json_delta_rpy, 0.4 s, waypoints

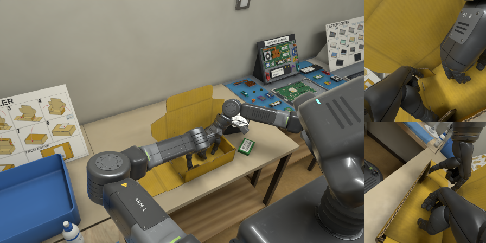R 520 -128 798, 0 -3 -100, -3 100 -3, 26, tips 15 26 124, 21 66 125, 4 68 126, -12 67 121, -28 69 109. L 526 -4 826, -2 2 -100, -100 -3 2, 70, tips 14 11 123, 14 -104 124, 6 -43 74, -10 -40 66, -22 -39 60. Base. Camera -29 321 1566, 66 -38 -65, -48 -88 2

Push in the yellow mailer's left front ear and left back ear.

{"right": {"position": {"x": -1.3, "y": -1.3, "z": -13.7}, "rotation": {"roll": -1.4, "pitch": 0.2, "yaw": -0.2}, "grip": 0.38, "thumb": {"thumb_x": 0.1, "thumb_y": -0.2, "thumb_z": 0.0}, "index": {"index_x": -1.0, "index_y": 18.9, "index_z": 2.0}, "middle": {"middle_x": 0.0, "middle_y": 2.4, "middle_z": 1.8}, "ring": {"ring_x": 0.0, "ring_y": 0.1, "ring_z": 0.0}, "little": {"little_x": -0.1, "little_y": 0.1, "little_z": 0.0}}, "left": {"position": {"x": 1.1, "y": -23.5, "z": -1.1}, "rotation": {"roll": 0.0, "pitch": 0.1, "yaw": 0.0}, "grip": 0.67, "thumb": {"thumb_x": 5.2, "thumb_y": -4.4, "thumb_z": 1.3}, "index": {"index_x": 1.5, "index_y": 4.6, "index_z": 1.4}, "middle": {"middle_x": 0.0, "middle_y": 0.0, "middle_z": 0.1}, "ring": {"ring_x": 0.1, "ring_y": -0.4, "ring_z": 0.0}, "little": {"little_x": 0.2, "little_y": 0.0, "little_z": 0.1}}}
